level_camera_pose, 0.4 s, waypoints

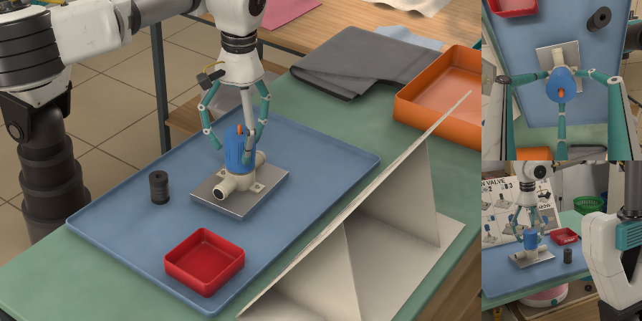R -7 741 1046, 0 100 0, -27 0 96, 65, tips 0 -39 199, 34 19 200, -33 20 200. Camera 843, 0 59 80, 100 1 0
R498685511500600500473500596065t500500500i500500500m500500500

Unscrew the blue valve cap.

R498685511500600500570500571065
